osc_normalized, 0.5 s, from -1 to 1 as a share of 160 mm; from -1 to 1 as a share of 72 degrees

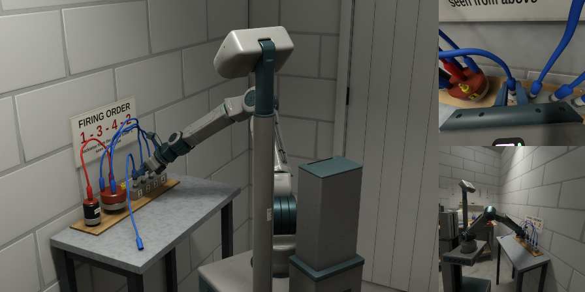R 689 197 104, 55 57 -61, 71 -70 -1, 16. Base. Camera -1043 820 850, 82 -47 -33, -50 -87 -2

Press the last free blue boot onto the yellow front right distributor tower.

[0.000, -0.002, 0.000, 0.000, 0.000, 0.000, 0.44, 0.000, 0.000, 0.000]
